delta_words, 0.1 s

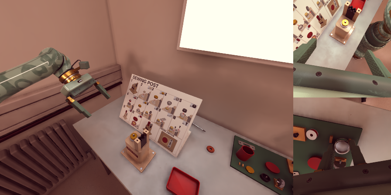R 564 510 115, 0 100 0, -24 0 -97, 34. L -195 282 339, 61 76 -21, -32 0 -95, 110. Base. Camera 543, 0 59 81, 100 0 0

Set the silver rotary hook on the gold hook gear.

R up 17 close 10 L right 0 B500500500
